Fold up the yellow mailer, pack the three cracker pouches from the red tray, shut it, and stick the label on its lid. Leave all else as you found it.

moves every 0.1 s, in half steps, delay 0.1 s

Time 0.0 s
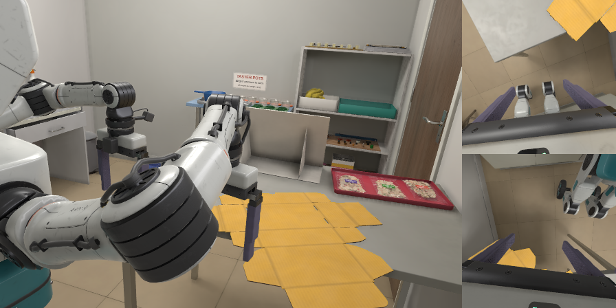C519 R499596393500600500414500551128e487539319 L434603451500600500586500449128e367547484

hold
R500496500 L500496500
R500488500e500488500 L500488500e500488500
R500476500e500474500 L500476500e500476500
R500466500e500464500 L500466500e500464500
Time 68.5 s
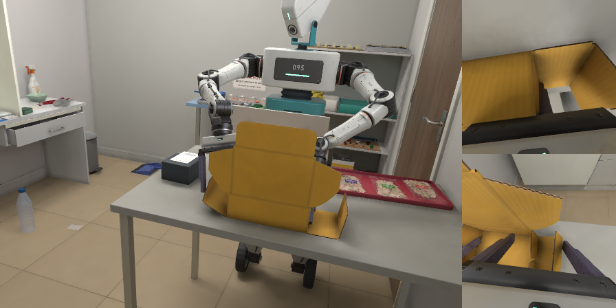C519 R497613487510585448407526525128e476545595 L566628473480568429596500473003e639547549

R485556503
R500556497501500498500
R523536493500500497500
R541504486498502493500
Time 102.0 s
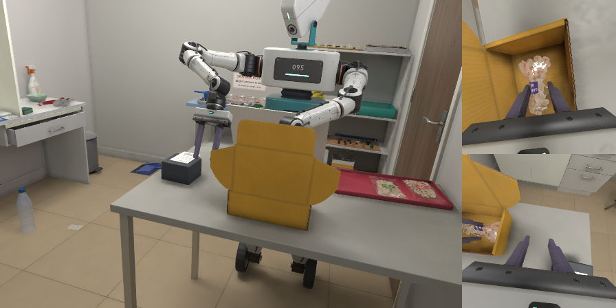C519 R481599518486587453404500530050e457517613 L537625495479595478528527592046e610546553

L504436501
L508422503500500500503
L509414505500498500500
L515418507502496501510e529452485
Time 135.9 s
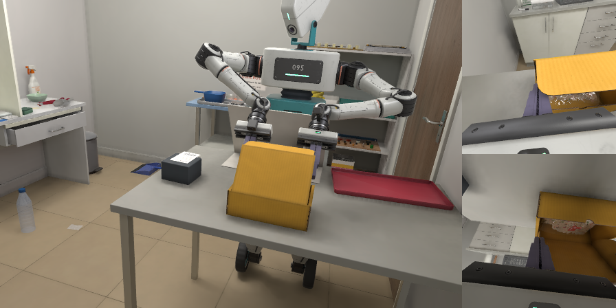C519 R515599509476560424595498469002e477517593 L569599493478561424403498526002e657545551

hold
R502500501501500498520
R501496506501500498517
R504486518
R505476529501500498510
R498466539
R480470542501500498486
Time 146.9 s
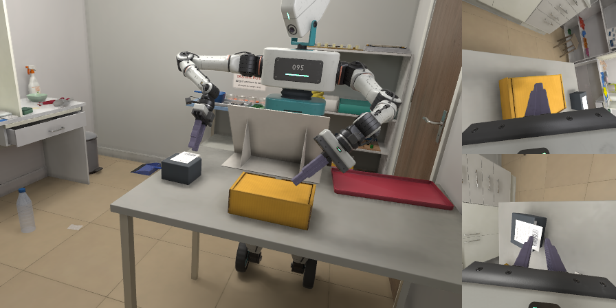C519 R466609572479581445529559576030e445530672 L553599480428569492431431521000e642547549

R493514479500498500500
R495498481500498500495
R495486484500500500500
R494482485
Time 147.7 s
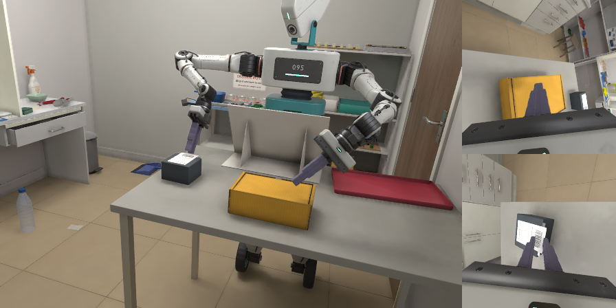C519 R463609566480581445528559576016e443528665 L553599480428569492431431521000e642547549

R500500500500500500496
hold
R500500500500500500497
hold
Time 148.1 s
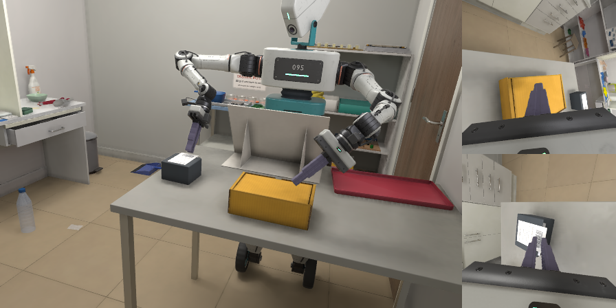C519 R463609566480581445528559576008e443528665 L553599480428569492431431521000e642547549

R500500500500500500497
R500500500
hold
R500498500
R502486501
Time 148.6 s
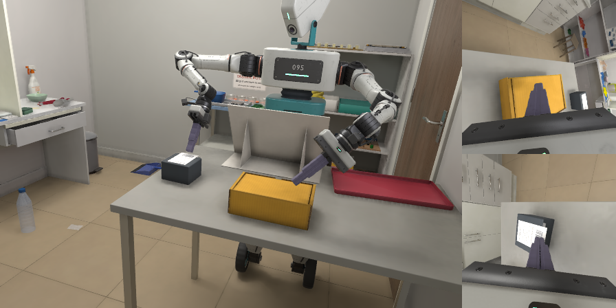C519 R463609566480581445528559576000e443528665 L553599480428569492431431521000e642547549

R502470504
R502452507
R502440507
R504432505
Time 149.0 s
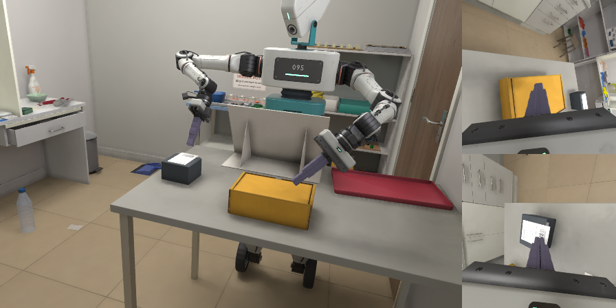C519 R464601567480581445529559576000e444528668 L553599480428569492431431521000e642547549

R508432503
R522438492
R536448473
R556468450
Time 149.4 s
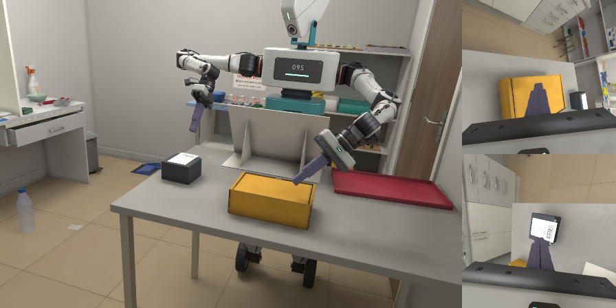C519 R467587566480581445529559576000e444527670 L553599480428569492431431521000e642548549

R570488435500498500500
R574498431
R575500429
R575500429500498500500
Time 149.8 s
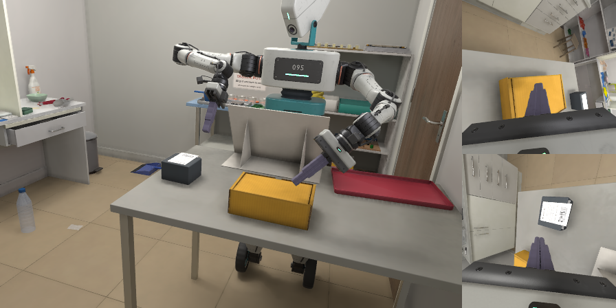C519 R484584550480581445528558576000e445518640 L553599480428569492431431521000e642547549

R575500429
R574500431
R577500430497498500500
R577500430
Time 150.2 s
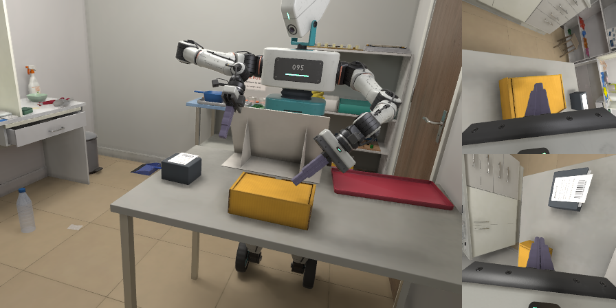C519 R501584535481581445527558577000e455516617 L553599480428569492431431521000e642547549

R575500429500496500500
R575500429
R575500429498498499500
R574500431e572500437
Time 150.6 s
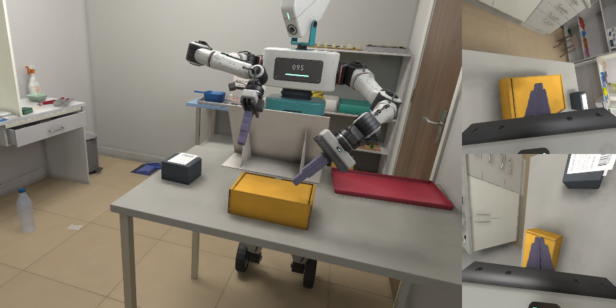C519 R515584521481581445526558577000e466516603 L553599480428569492431431521000e642547549

R574500431498498499500e574502444
R575498429e578506449
R571500431499496502500e581508454
R558500444
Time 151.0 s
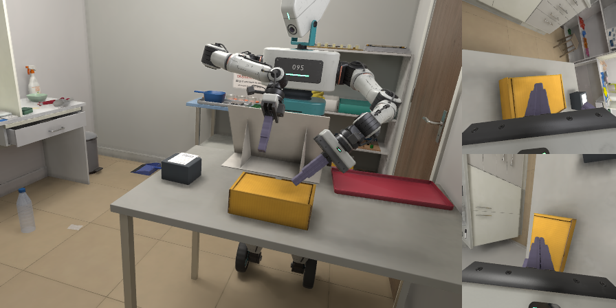C519 R533584504482581445525558578000e487517587 L553599480428569492431431521000e642547549

R541500461
R520498480
R505498494
R498498499498500499500
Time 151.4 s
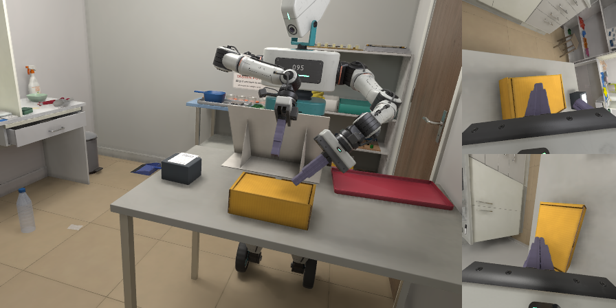C519 R539584498482581444524558577000e495518584 L553599480428569492431431521000e642547549

hold
R496502502
R482504514
R462504526500500500506
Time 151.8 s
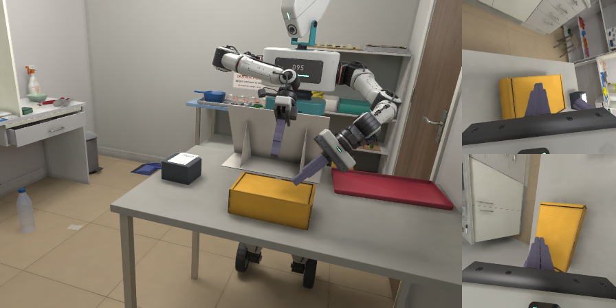C519 R538584499482581444524559577000e492518585 L553599480428569492431430521000e642547549

R440506542
R424508555500502500508
R417510562499502502500e416492553
R417510562499502502500e419494559
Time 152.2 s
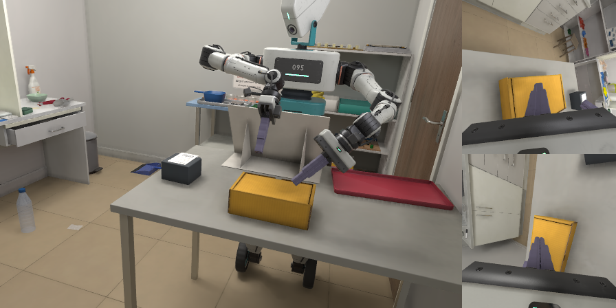C519 R522586511482580443525560576006e476518594 L553599480428569492431430521000e642548549

R417510562500502500500e427496562
R415512561500502500504
R415510561500502500500
R417510562
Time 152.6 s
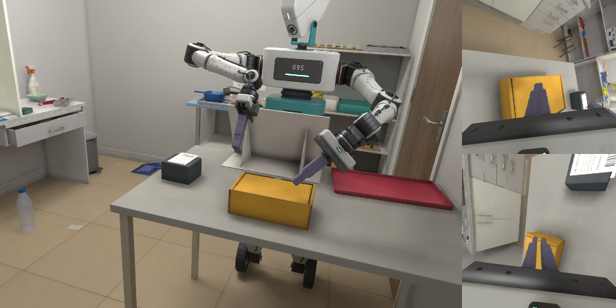C519 R504588524481580443526560575011e460518610 L553599480428569492431430521000e642548549

R417510562502502501500
R416510559500502500504
R416510559500502500500e457506595
R417510562499502502500
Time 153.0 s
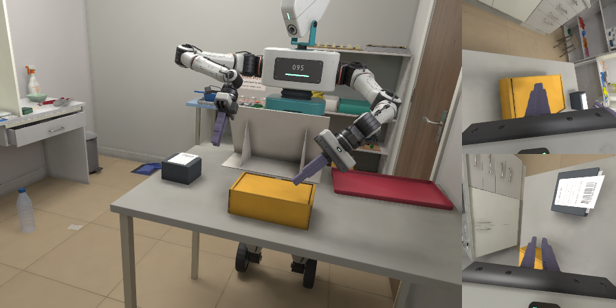C519 R485590538481580443526561575015e448520630 L553599480428569492431430521000e642548549

R417508562
R417510562502502501504
R418512560500504500500
R422514561497504500500
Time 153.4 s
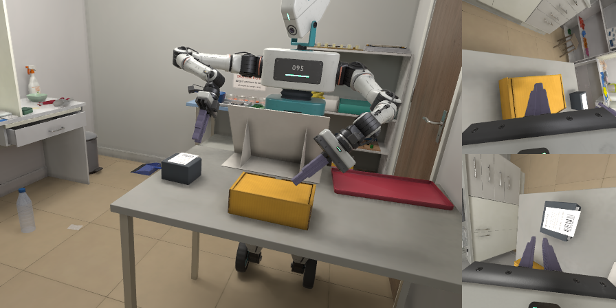C519 R467592551479579442527561574019e443525654 L553599480428569492431430521000e642548549

R443524564491502505500
R467534565484500508500
R496540558477500510500
R517542546474502510500
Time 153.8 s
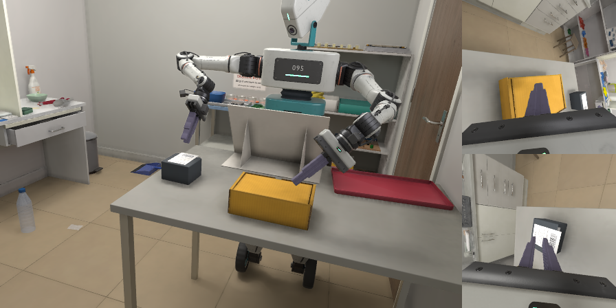C519 R459599565475571434524571566019e445531675 L553599480428569492431430521000e642548549

R524542531471502511500
R521540519471500511500
R518534509473498509500
R511526499477498507500
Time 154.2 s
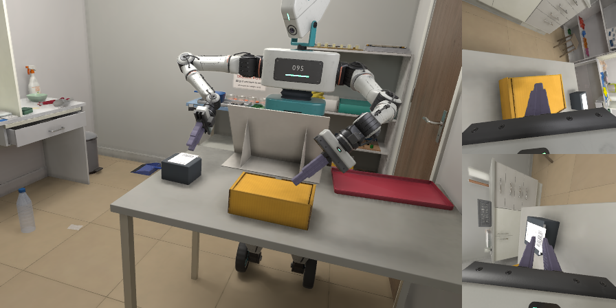C519 R464607570471556422520583552019e446532676 L553599480428569492431431521000e642548549

R508516493484500505500
hold
R500498497499500502500
hold
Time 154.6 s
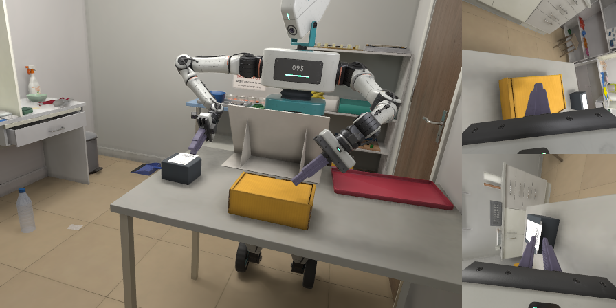C519 R465610570469547417517588544019e444534669 L553599480428569492431431521000e642548549

hold
R500500500
R500500497
R498504493
R494508488
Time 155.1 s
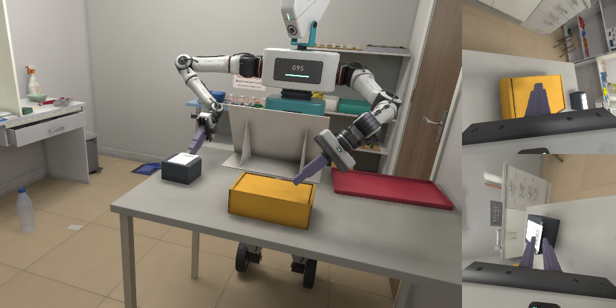C519 R465610569469547417516588544019e444534668 L553599480428569492431431521000e642548549

R495508486e500506490
R497508485e501508493
R496508489
R498504493
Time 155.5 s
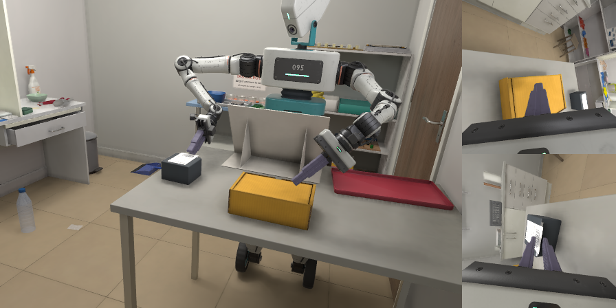C519 R464612566469547417517588544019e444535666 L553599480428569492431431521000e642547549

R498500496
R498496499
R500492500
R500490500
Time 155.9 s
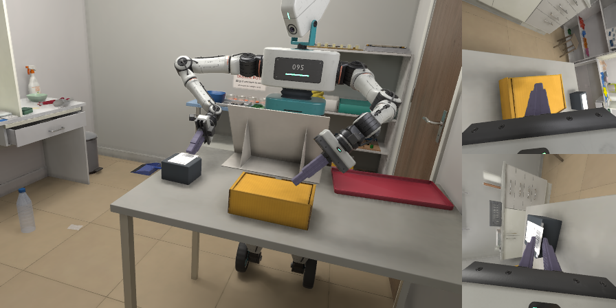C519 R464611566469547417516588544019e444535666 L553599480428569492431431521000e642547549

R500490500
R500492500
R500494500
R500498500
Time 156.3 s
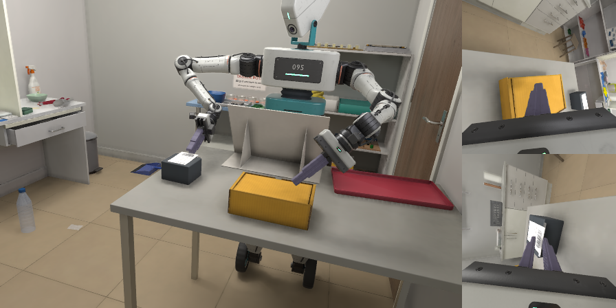C519 R464610566469547417516588544018e444534667 L553599480428569492431431521000e642547549

hold
R500500500500500500495
hold
R500500500
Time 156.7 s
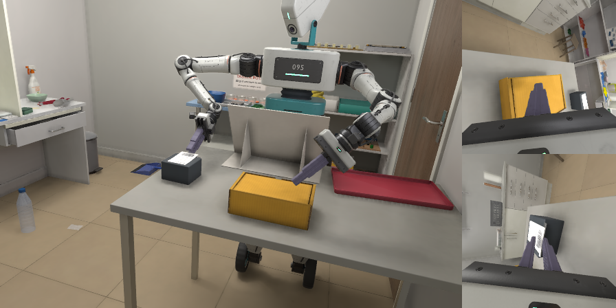C519 R464610566469547417516588544019e444534667 L553599480428569492431431521000e642547549

hold
hold
R500500500500500500496
hold
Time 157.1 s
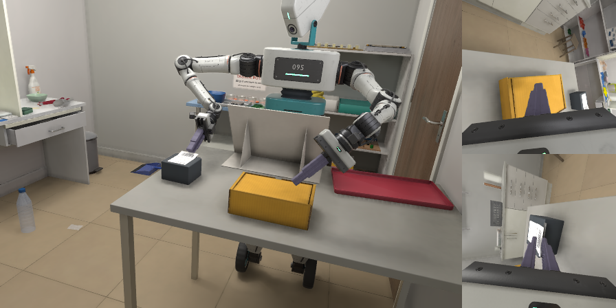C519 R464610566469547417516588544009e444534667 L553599480428569492431431521000e642547549

R500500497500500500497
hold
R500502500500500500497
hold
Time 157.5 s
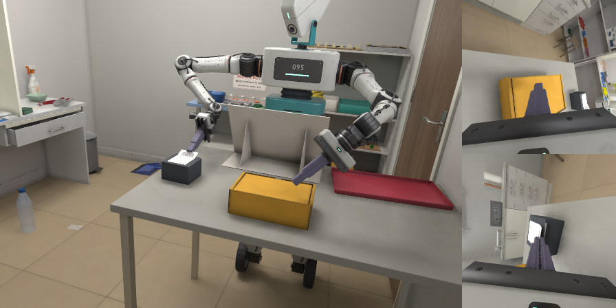C519 R464609565469546417516589543000e444534667 L553599480428569492431431521000e642547549

hold
R500498503504500498500
R500486503
R500472503507500498500
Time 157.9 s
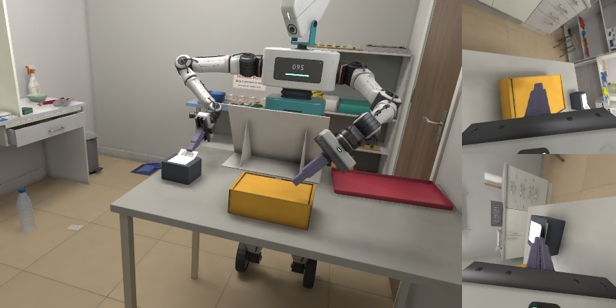C519 R464608565469548418517588545000e444534668 L553599480428569492431431521000e642547549

R499460502510500497500
R497454498511500496500
R495448494515500494500
R495442491521500493500
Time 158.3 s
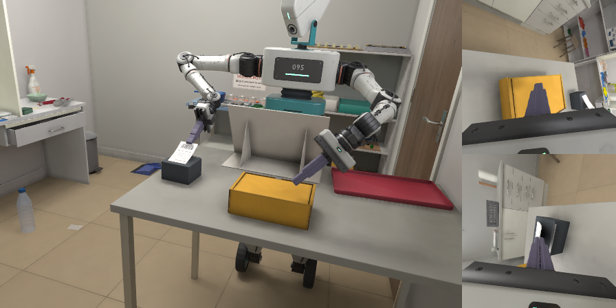C519 R463598565471556422520583552000e445530675 L553599480428569492431431521000e642547549

R496440489522500492500
R506444482522500492500
R518450473522500492500
R544466456518498493500
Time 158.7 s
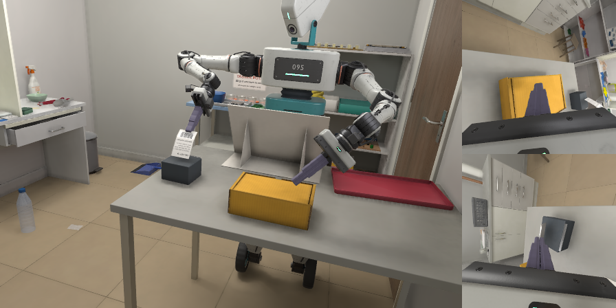C519 R464585561475569432524572565000e444529671 L553599480428569492431431521000e642547549

R568482441514498495500e491490381 Le500502500
R579494434
R580498433504498498500
R581504434504498498500
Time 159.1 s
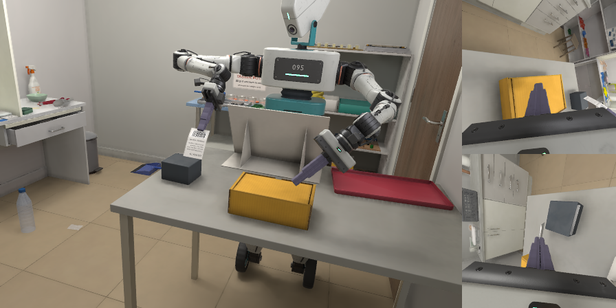C519 R480583547477574437525567570000e444527644 L553599480428569492431431521000e642548549

R581502434504498498500
R581502434e540490389
R581502434503498500500
R581502434504498498500
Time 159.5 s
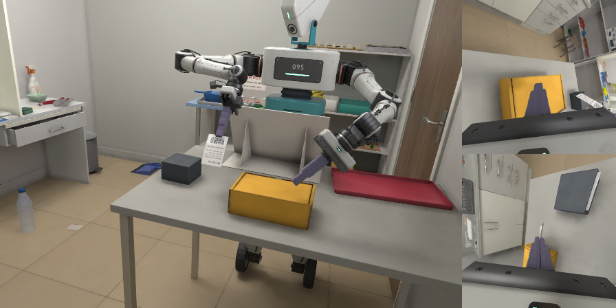C519 R495583534478576439525565572000e450526625 L553599480428569492431431521000e642547549

R581502434504498498500
R580502433504498498500
R581502434
R581500434501498498500e577496430
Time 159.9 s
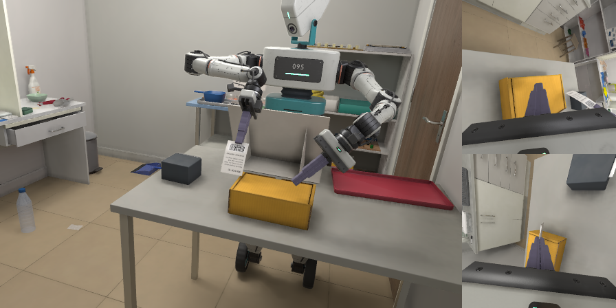C519 R515584518480579442525562575000e467526600 L553599480428569492431431521000e642547549

R580500436501498498500e578492439
R580498433502496497500
R577500436504496498500
R563502448
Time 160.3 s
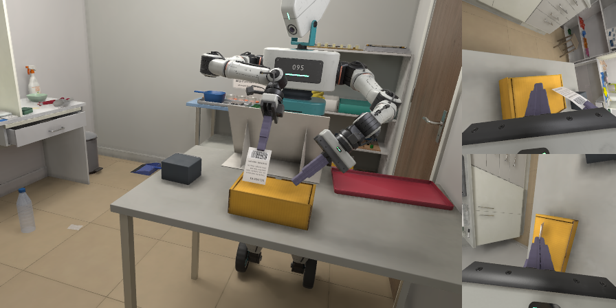C519 R533584503482581444524559577000e486525587 L553599480428569492431431521000e642548549

R545502461
R523500480
hold
hold
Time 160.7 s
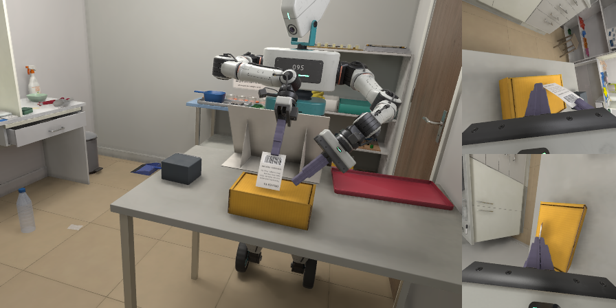C519 R539584498482581444524559577000e493526584 L553599480428569492431431521000e642548549

hold
hold
R496506492
R493514487
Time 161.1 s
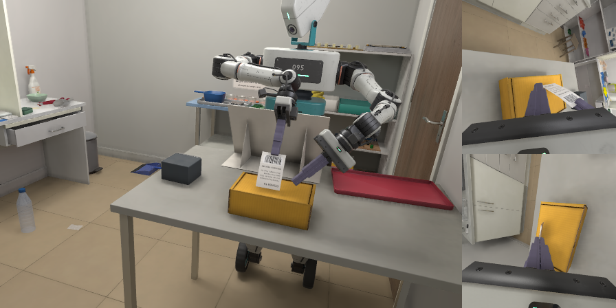C519 R539584497482581443524559577000e493527584 L553599480428569492431431521000e642548549

R497530498
R505542514
R509546525
R508544526 L497502500
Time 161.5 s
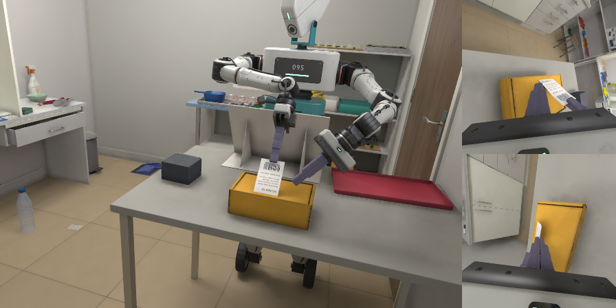C519 R539592499482580443524559577000e493531584 L553599480428569492431431521000e642548549

R508546526501500498500 L481506508
R507546523e495516504 L459512517
R504538518 L435518525
R503526512 L422524528
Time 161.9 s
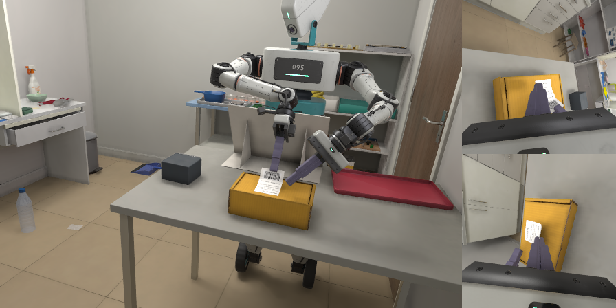C519 R541602504483581444524559577000e492535585 L544601483428569492431431521000e638549549

R502514507 L437532522
R500504503500500500512 L465536513
L486530505
L496520502
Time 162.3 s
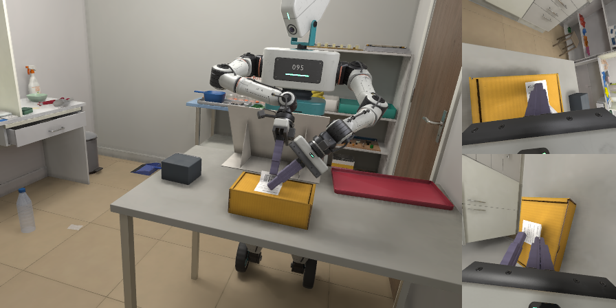C519 R541603505483581443524559577002e492536585 L535607487428569492431431521000e631552550

L500516500
R501500498
R503494502
R503482510500500500505
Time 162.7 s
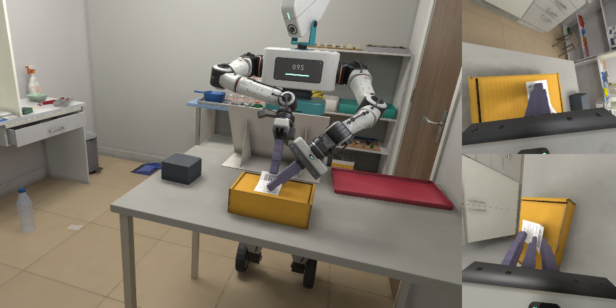C519 R541603506482581444524559577012e491535585 L535608487427568492432430521000e630552551

R498470519
R485460526503500500517 L500512500
R455458529507500498500 L500502500
R425460528510500497518 L502492504
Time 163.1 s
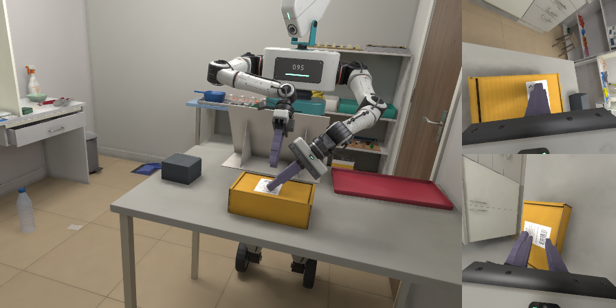C519 R537595511483582445525558578034e485531588 L535608487427568492432430521000e631552551

R412458528510500497500 L507486521e538488494
R412458528510500497518 L512486537e557496498
R412458528511502499500 L515498542e554504502
R415460528511502499509 L512514537
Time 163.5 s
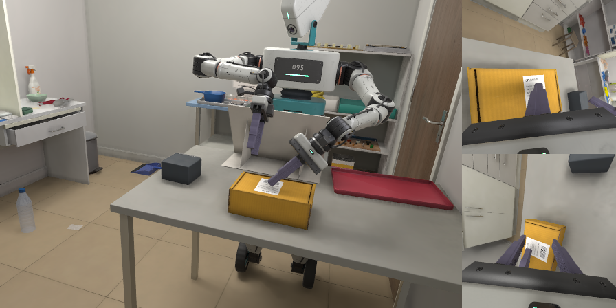C519 R518586517485586451526551582071e470526598 L537606493428569491431431521000e640552550

R430468522510500497500e458478541 L507520521
R451478515e471482531 L502516507
R474488508 L500500500500502500500
L502490504
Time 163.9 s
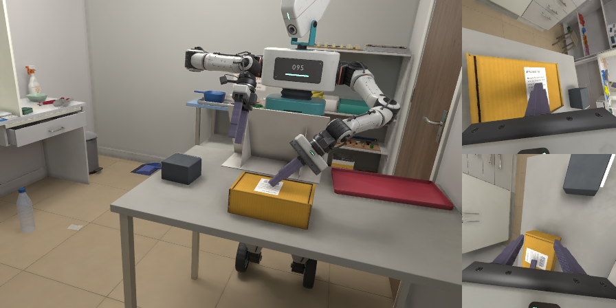C519 R507580521486588455527547584080e463522605 L538608496428569492432430522000e643553551

L507484521
L512484537
L514498541
L511514534
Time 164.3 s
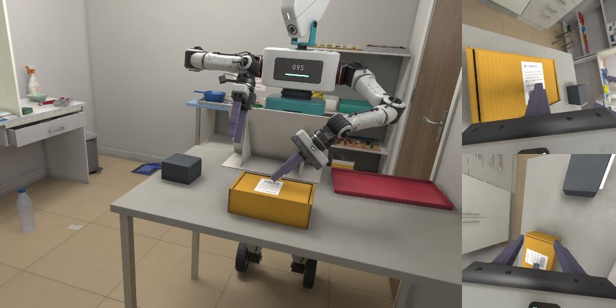C519 R507580521486588455527547584080e463522605 L540606502428569492431431522000e650552551

L505522519
L501518508
L499498502
L502480501501500498510
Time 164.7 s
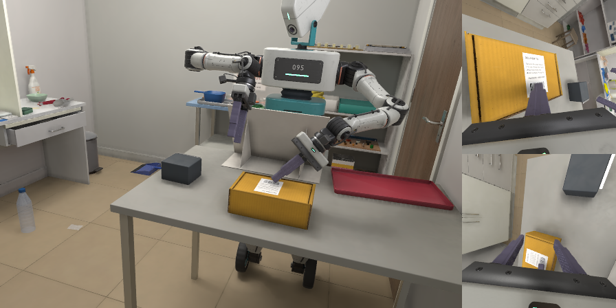C519 R507580521486588455527547584080e463522605 L541608505428569492432430522000e652554552

L512456497498500496509e513466493
L527440491495498494528
L555446484491498485500
L580456478487496477539
